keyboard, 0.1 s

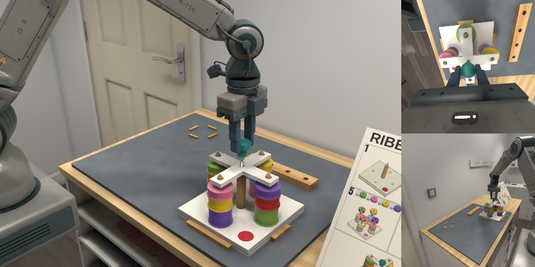R 79 397 779, 0 100 -2, 71 1 71, 35. Base. Camera 597, -1 43 90, 100 3 0

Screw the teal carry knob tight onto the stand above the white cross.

> f4 x10
